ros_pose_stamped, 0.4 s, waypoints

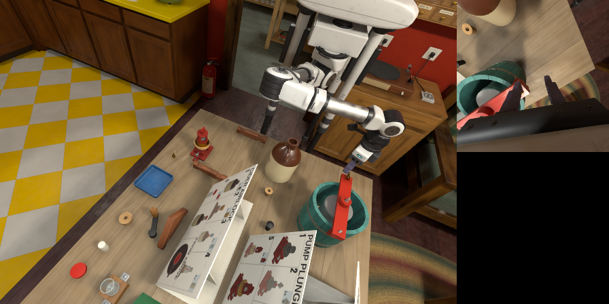R 567 209 991, 0 1 -100, -88 47 0, 46. Base. Camera 1208 -118 1613, -62 -14 -77, -35 93 11
pose: {position: {x: 0.5674, y: 0.2086, z: 0.9912}, orientation: {x: -0.517, y: 0.856, z: 0.002, w: 0.001}}
gripper: {position: 0.0461}
base: {forward: 0.0000, left: 0.0000, turn_left: 0.000}

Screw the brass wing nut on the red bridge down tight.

pose: {position: {x: 0.5755, y: 0.2398, z: 0.9905}, orientation: {x: -0.564, y: 0.826, z: 0.000, w: 0.000}}
gripper: {position: 0.0459}
base: {forward: -0.0002, left: 0.0001, turn_left: 0.000}
